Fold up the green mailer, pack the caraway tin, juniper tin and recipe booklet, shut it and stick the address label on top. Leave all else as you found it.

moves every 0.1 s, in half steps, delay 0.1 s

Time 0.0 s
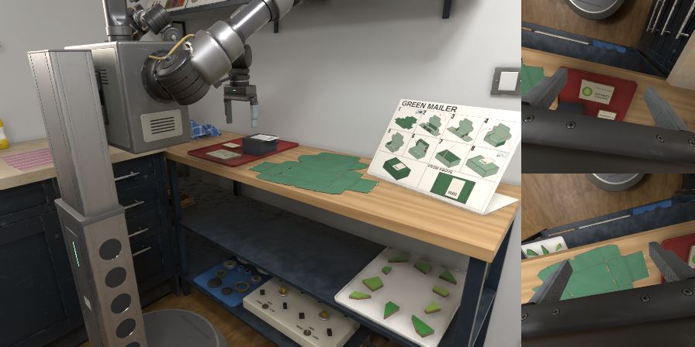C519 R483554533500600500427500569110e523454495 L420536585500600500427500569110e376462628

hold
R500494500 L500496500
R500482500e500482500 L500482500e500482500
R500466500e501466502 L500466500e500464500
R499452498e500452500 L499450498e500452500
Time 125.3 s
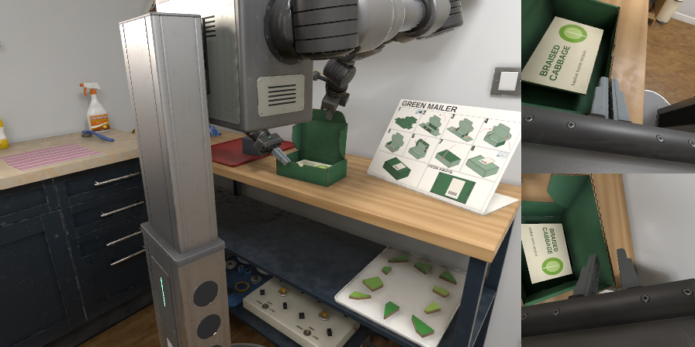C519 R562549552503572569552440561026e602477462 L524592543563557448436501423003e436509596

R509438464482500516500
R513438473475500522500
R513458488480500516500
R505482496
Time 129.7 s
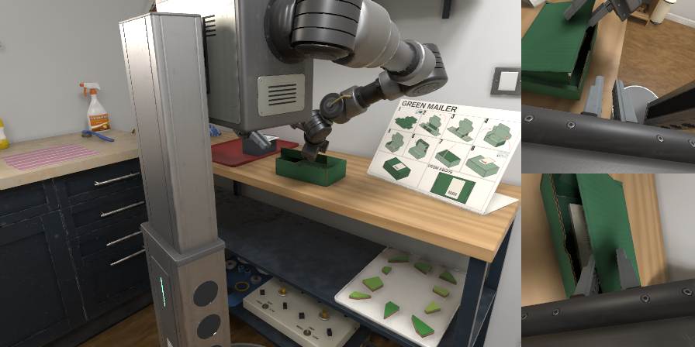C519 R546584539508564576546430554024e598510463 L505576544563557447436500423015e412497591

R500500500500500500500
hold
hold
hold
hold
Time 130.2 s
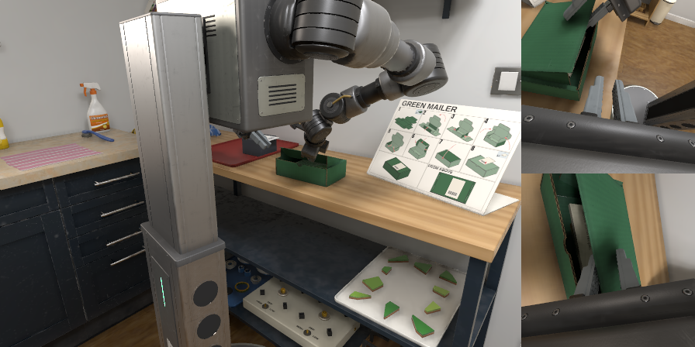C519 R545584539508565576546430555024e598510463 L505576544563557447436500423015e412497591

R499500498488500510500
R501500496477500521500
R500500494463502531500
R498504492455502538510
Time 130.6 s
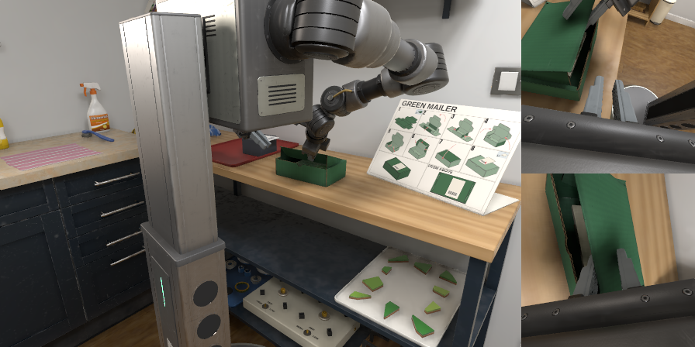C519 R545583539502572570552439561027e599509462 L505576544563557447436500423015e412497591

R497506490449500541500
R494510485449500541527
R489506484459500532500
R483508478473500520524
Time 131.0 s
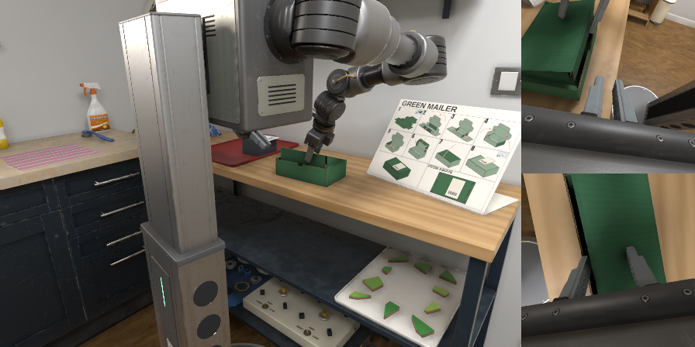C519 R544584537482588545563476574057e599504463 L505576544563557447436500423015e412497591

R480520474486500510500
R481530476
R487534485
R493530491
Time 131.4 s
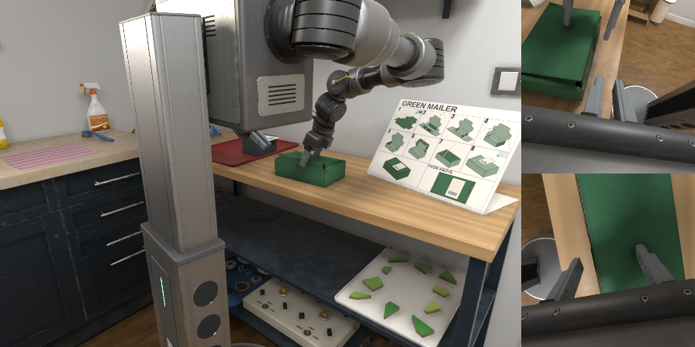C519 R541588533476590537564486575076e598506464 L505576544563557447436500424015e412497591

R499518498
R499510498
hold
hold
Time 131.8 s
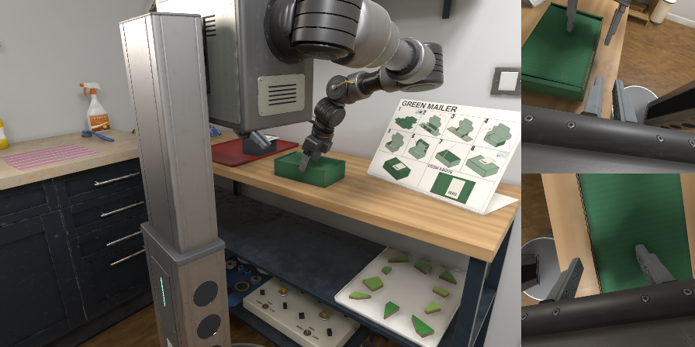C519 R540590532476590538564485575076e597508464 L505576544563557447436500423015e412497591

hold
R501480498
R506456492
R523438473
R544442444
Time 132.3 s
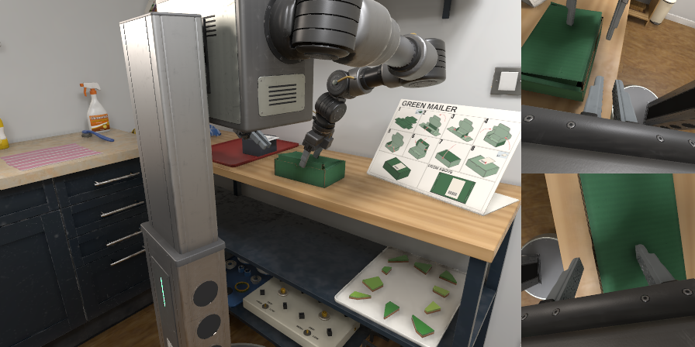C519 R541585531476590537564486575075e598506463 L505576544563557447436500424015e412497591

R561462422
R570484411
R574498410
R576502410e557488392
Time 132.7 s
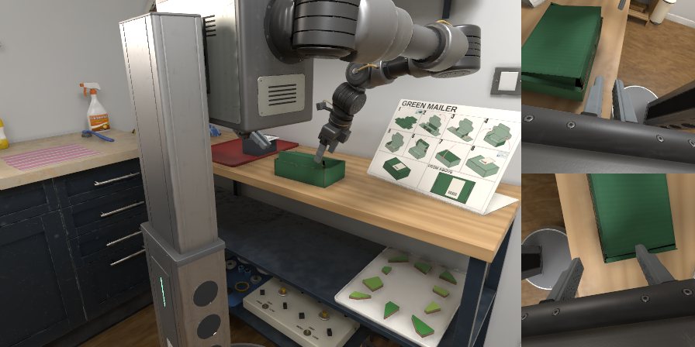C519 R553579516476590537564486575075e610500450 L505576544563557447436500424015e412497591

R574502410
R570502411
R567500414
R559500423
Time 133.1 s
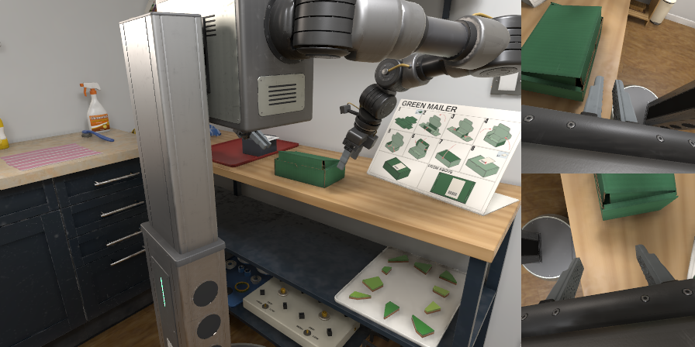C519 R568579498476590537564486575075e619498428 L505576544563557447436500424015e412497591

R549500440
R534502457
R519502478
R506500492
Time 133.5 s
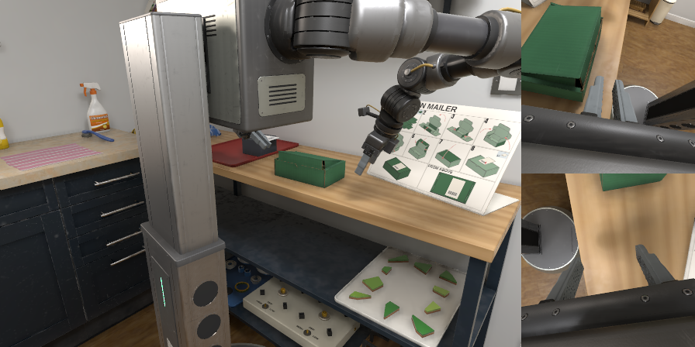C519 R576579487476590537564486575075e623497412 L505576544563557447436500423015e412497591

hold
hold
hold
R487496520496500499491
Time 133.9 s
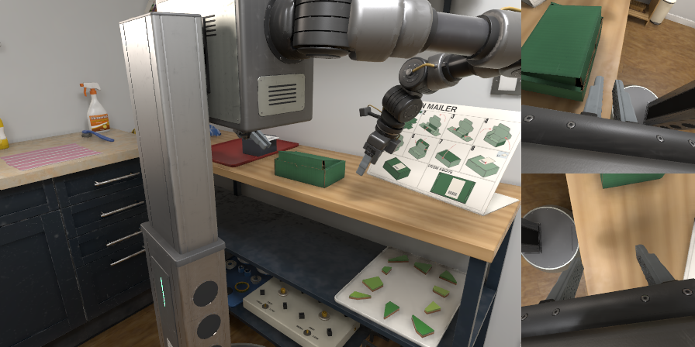C519 R577579487476590537564486575075e623497410 L505576544563557447436500423015e412497591

R469490546491502498473
R451482576485502498500e477470629
R439478592480504497460
R433476602480504495469
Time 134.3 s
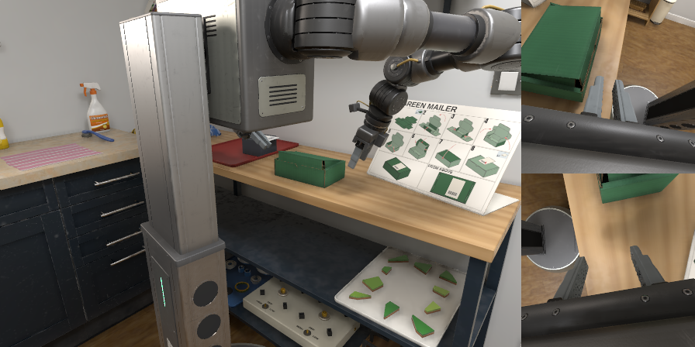C519 R570577497477592531565491576054e621495424 L506576544563557447436500424015e412497591

R429476601480504495471
R428482597484502496500
R426488596487502498494
R422500597
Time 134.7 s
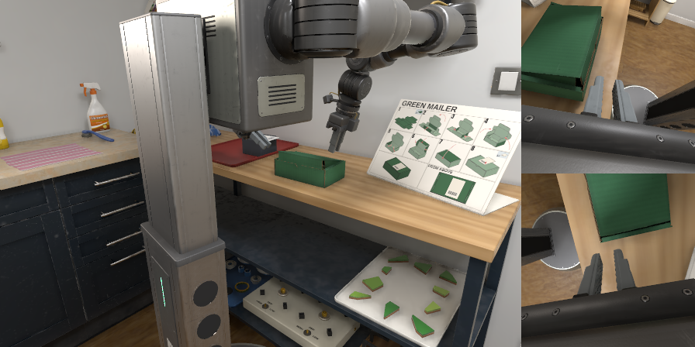C519 R556573517480596519566499575013e608488454 L505576544563557447436500424015e412497591

R419514594498500499497
R427542579
R444566560
R469570530
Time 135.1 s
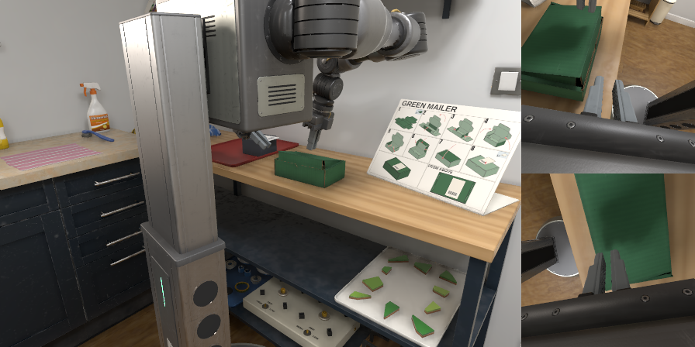C519 R541577534480597516567501575009e590490474 L505576544563557447436500424015e412497591

R488560508
R499546496
R501536496
R501526498
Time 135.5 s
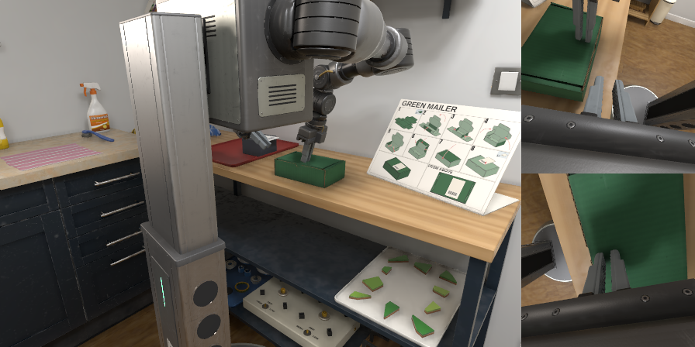C519 R538588537480597517566501575009e584499478 L505576544563557447436500424015e412497591

R502518499
R500516500
hold
hold
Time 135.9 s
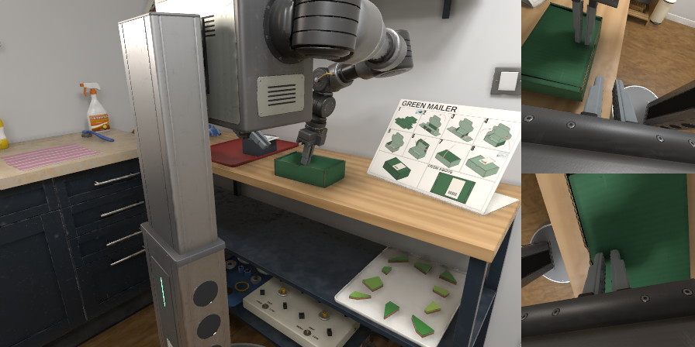C519 R538590536481597518567499575009e584500478 L505576544563557447436500424015e412497591

R500510500
R500504500
R502500499
R502494499
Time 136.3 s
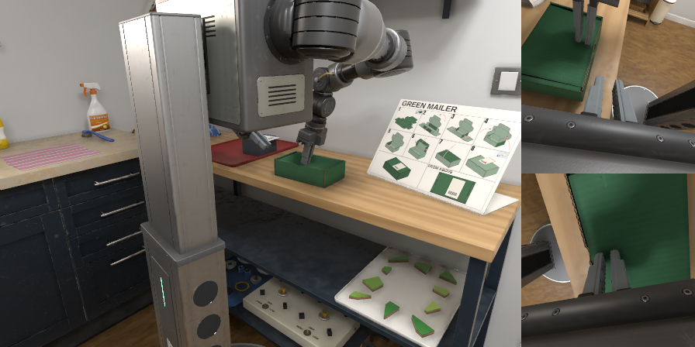C519 R538590536481597517567500575009e584500478 L505576544563557447436500424015e412497591

R501484498
R503474495
R505460495
R507452494
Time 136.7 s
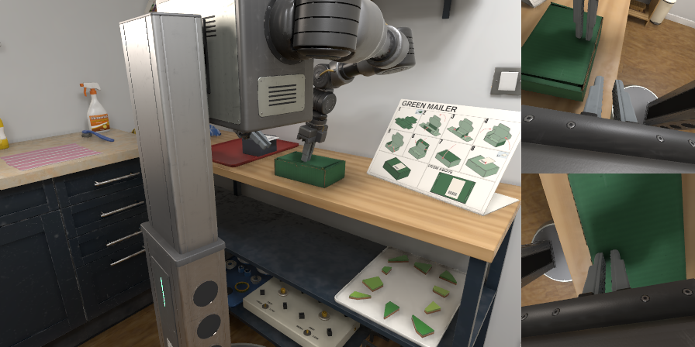C519 R538586536481597517567500575009e585498477 L505576544563557447436500423015e412497591

R505462496
hold
hold
hold
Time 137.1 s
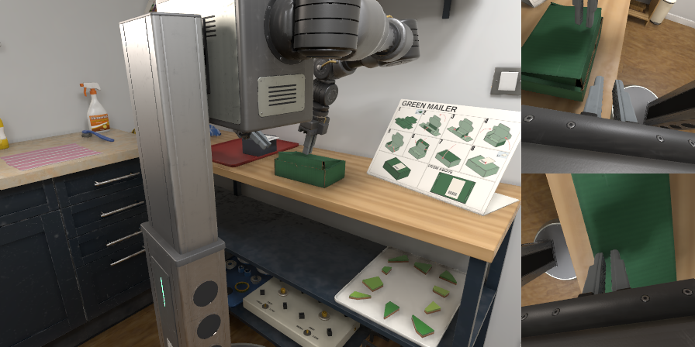C519 R539580535481597517567500575009e587494477 L505576544563557447436500423015e412497591

R496498501506500500507
R492496502514500498519
R488492503522498496500
R485488504526498495516
R485486504530498496500
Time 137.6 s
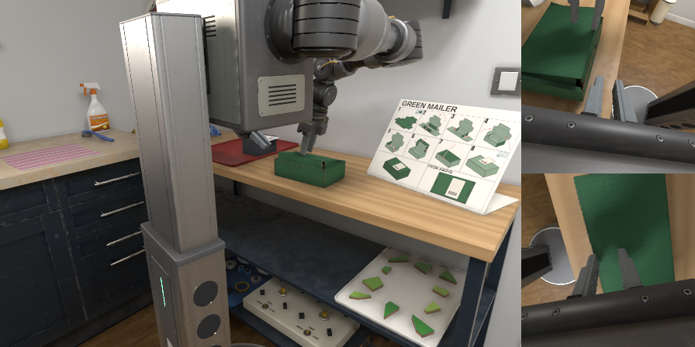C519 R538579536482595525566493575028e589494475 L505576544563557447436500424015e412497591

R485488506530498496508
R487498506529498492500
R491510505528498488500
R494526502527498484500
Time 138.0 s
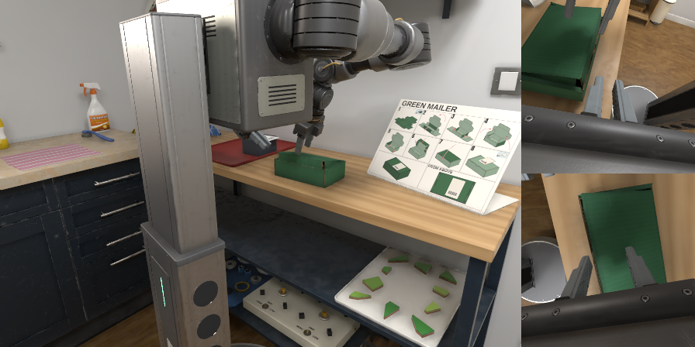C519 R535577537485589543564476572049e592497472 L505576544563557447436500424015e412497591

R499534502524500483500
R506528507515500487500
R512512511
R512496511
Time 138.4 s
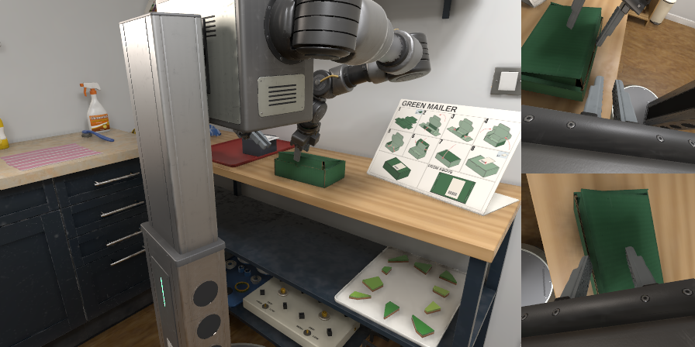C519 R535583538494583556561458568049e592503471 L505576544563557447436500424015e412497591

R509488508
R506480507
R507474509e503474503
R509472508e503470503
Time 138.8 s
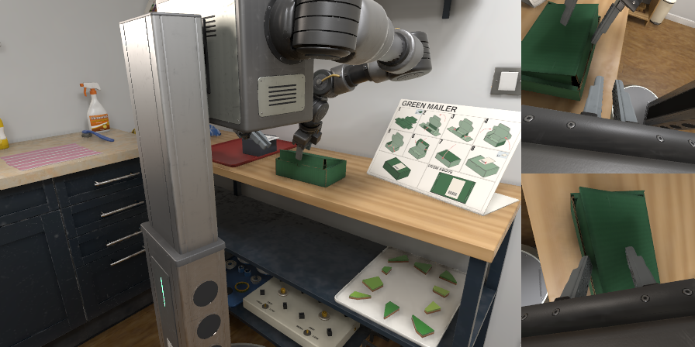C519 R537581540494582556560458568049e592501471 L505576544563557447436500423015e412497591

R509470508
R506468507
R504466505
R500464500
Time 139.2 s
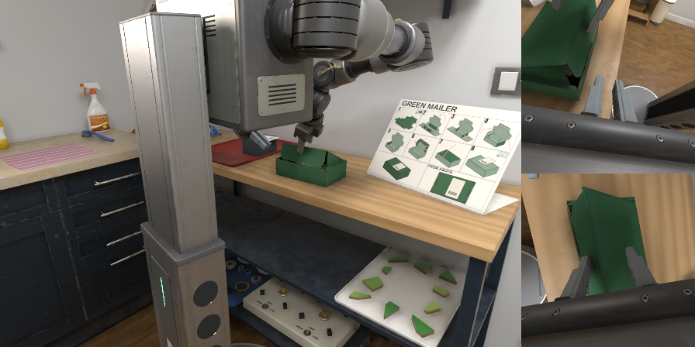C519 R538575541494582556560458568049e593496471 L505576544563557447436500424015e412497591

R498462499
R500460500497500503500
R506458507493500506500
R529462529489500512500
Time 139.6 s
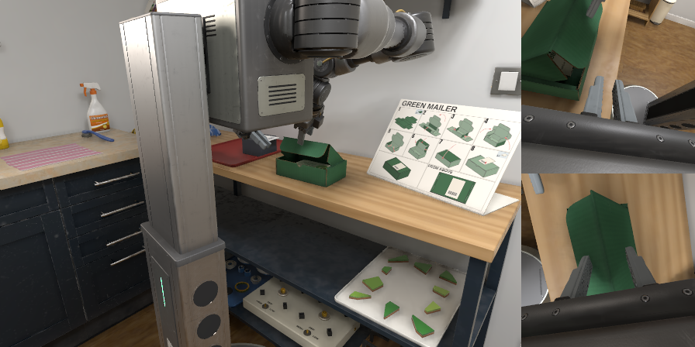C519 R538568542493583556561459568049e593490472 L505576544563557447436500424015e412497591

R548468553485500515500
R548482551484500515500
R531494535485500515500
R513502515490500509500
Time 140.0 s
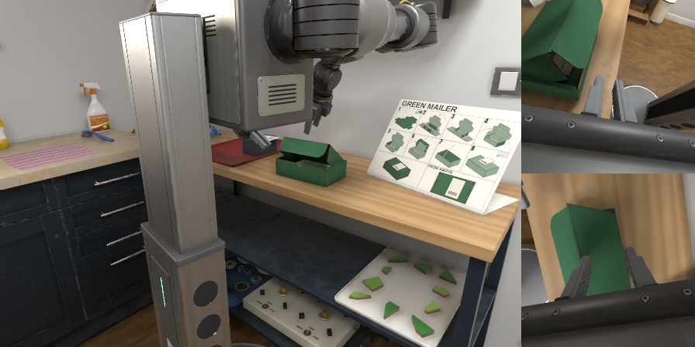C519 R545561549486587548564471571049e594485471 L505576544563557447436500423015e412497591

hold
hold
hold
hold
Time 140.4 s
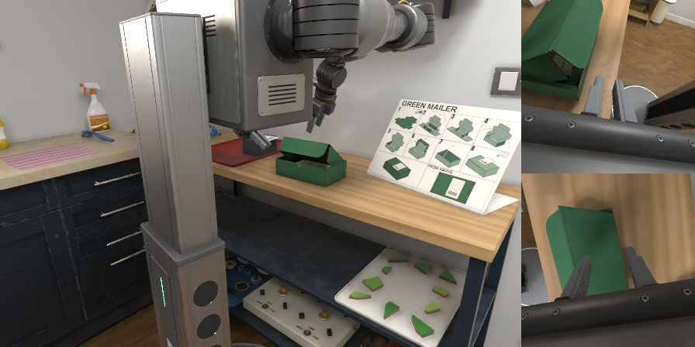C519 R547562551483588544565477573049e593486472 L505576544563557447436500424015e412497591

L504500505490496501500
L507500510476492503503
R500500500 L513500515462490507500
L515498516454488507503
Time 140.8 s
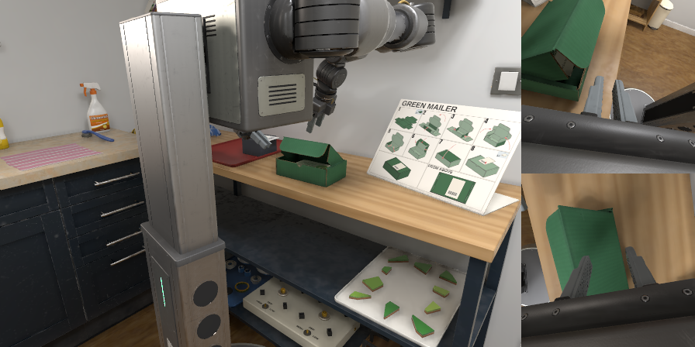C519 R547562551483588544565476572049e593486472 L506576545564554445438494422016e413497591

L518498518448488508500
L516498520447490511500
L516498520447492511500
L514498521447492511504
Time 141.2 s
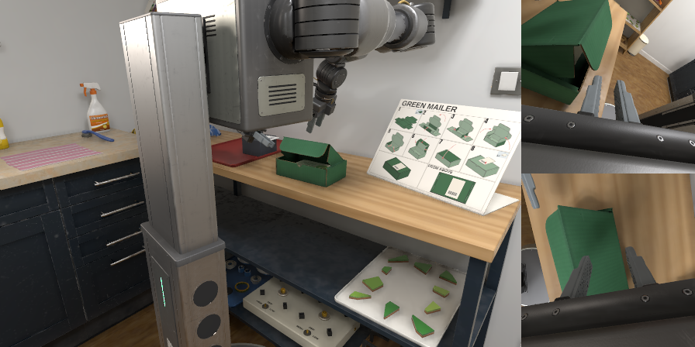C519 R547562551483588544565476572049e593486472 L509575548565538434445464425019e417501592

L514498519451494512500
L513498517457496510500
L510498514465498508500
L507498510474500505500
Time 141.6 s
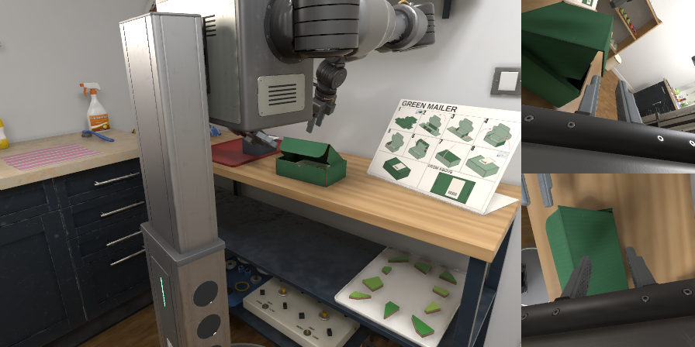C519 R547562551483588544565476572049e593486472 L512575553566519427452437440023e422508593

L504498505487500504500
L502500501
hold
hold
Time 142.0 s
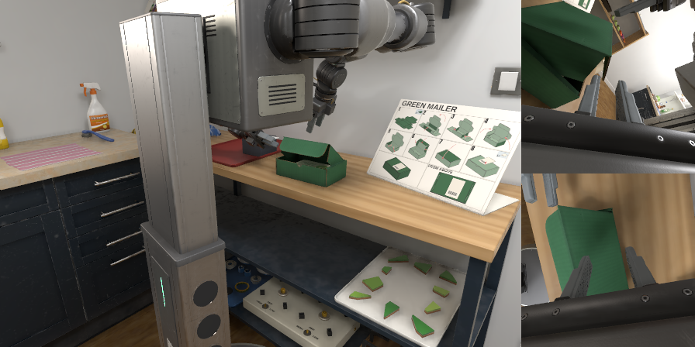C519 R547562551483588544565476572049e593486472 L513575554565512425454429448023e424511592

L514500484
L527502470500498500500
L535506461
L533506463500500500491
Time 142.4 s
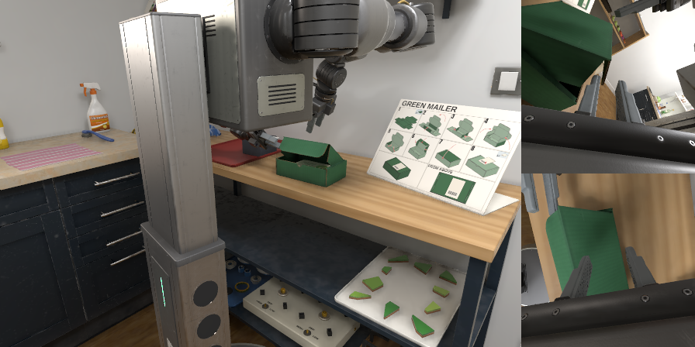C519 R547562551483588544565476572049e593486472 L516575550566512426454429447023e426512592

L523506477
L510506493500500500477
hold
hold
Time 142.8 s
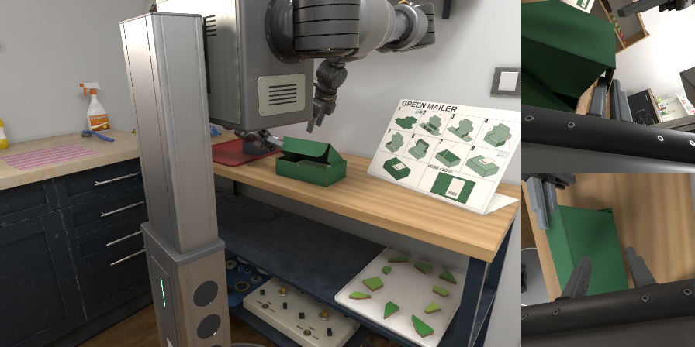C519 R547562551483588544565476572049e593486472 L520577547566512426454429448003e429515592

hold
L500498500498500501500
L498496499488500510500
L497492497477500521500e502498501
L494486493460500534500e500502500
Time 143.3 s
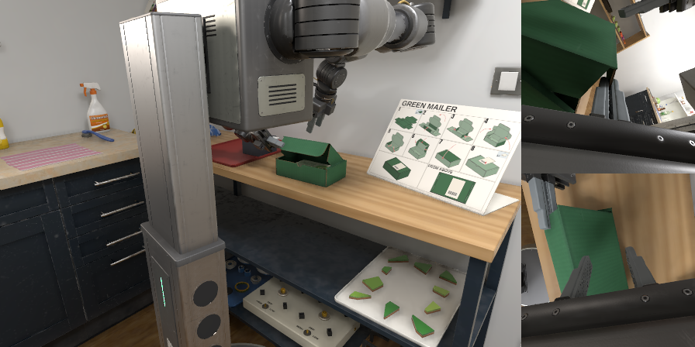C519 R547562551483588544565476572049e593486472 L520576547565512425456426449002e429515592

L493478491447500546500
L493474491437500555500
L494470493432500559500
L498468499432498559500
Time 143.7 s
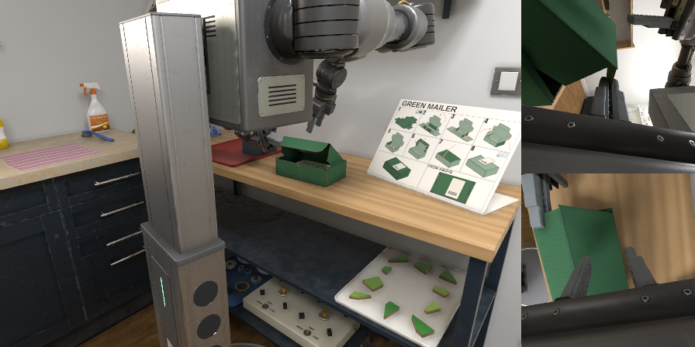C519 R547562551483588544565476572049e593486472 L519572545563506422481404478002e428516592

L502468501430498560500
L505470505433498557500
L506474507437500555500
L507478510443500549500
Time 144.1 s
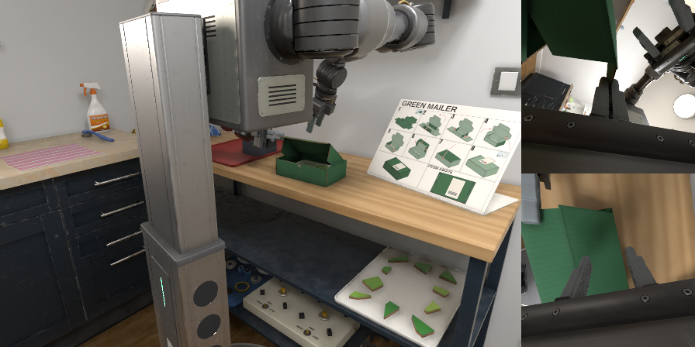C519 R547562551483588544565476572049e593486472 L519566545563495423521405523002e425519590

L509482510452500543500
L507488509463498531500e495506495
L505492505476498519500
L503496503488500510500
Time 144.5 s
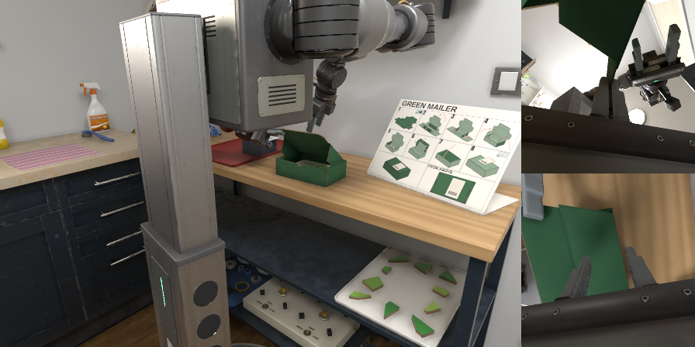C519 R547562551483588544565476572049e593486472 L520563547565489425544426550002e423521589

hold
hold
hold
L496508495518500484500
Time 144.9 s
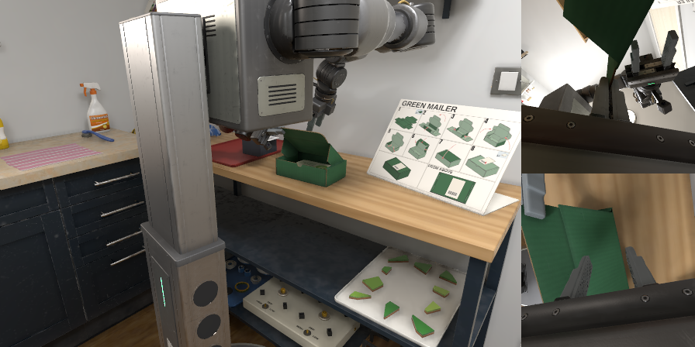C519 R547562551483588544565476572049e593486472 L520562547566487426549432555002e423521588

L493514491537500469500
L492522488555500453500
L493528490565500444500
L493532491574500437500
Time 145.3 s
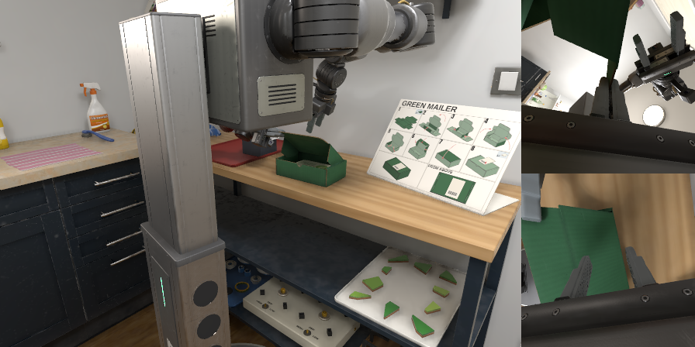C519 R547562551483588544565476572049e593486472 L519565546564492423530411534002e424520589

L497534497577500434500
L500534500576500432500
L504534505575500435500
L507532509571500436500e517486510
